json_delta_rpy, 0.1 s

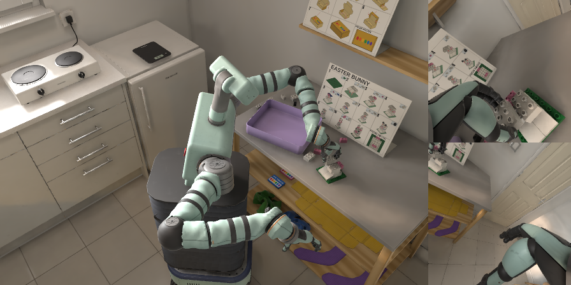R 378 -420 212, 0 0 -100, 99 17 0, 81, tips 13 -10 103, 18 89 104, 3 90 105. L 554 107 83, 0 1 -100, -89 -46 -1, 43, tips 12 -9 104, 18 -64 105, 3 -65 105. Base. Camera 220 -1058 1298, -11 71 -70, 99 11 -5

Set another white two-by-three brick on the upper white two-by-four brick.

{"left": {"position": {"x": 0.5, "y": -0.5, "z": -4.0}, "grip": 0.35}}
